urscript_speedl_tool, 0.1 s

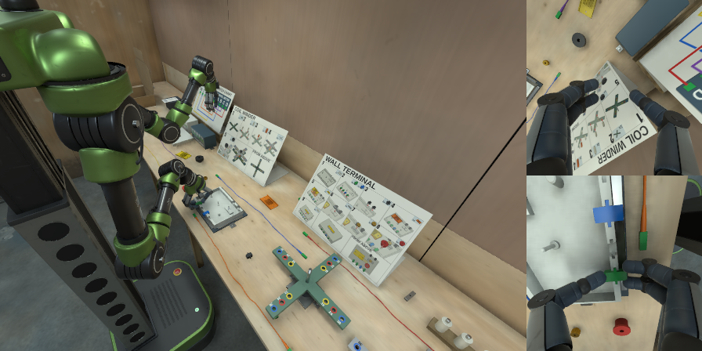R -267 759 759, 2 100 1, -80 2 -60, 19, tips 0 -18 128, 12 18 130, -12 18 129. L -258 498 1244, 0 100 1, 20 -1 98, 43, tips 0 30 146, 12 -30 147, -12 -30 147. Base. Camera 780, 2 61 79, 100 -2 0

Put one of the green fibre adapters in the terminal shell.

speedl(in_tool([0.000, 0.000, 0.000, 0.00, 0.00, 0.00]), a=5) # right
rq_move(208) # right
set_thumb([0.000, -0.060, 0.015]) # right
set_index([0.000, 0.050, 0.010]) # right
set_middle([0.000, 0.050, 0.010]) # right
speedl(in_tool([0.000, 0.000, 0.000, 0.00, 0.00, 0.00]), a=5) # left
rq_move(166) # left
set_thumb([0.000, 0.000, 0.000]) # left
set_index([0.000, 0.000, 0.000]) # left
set_middle([0.000, 0.000, 0.000]) # left
set_base([0.000, 0.000, 0.00])
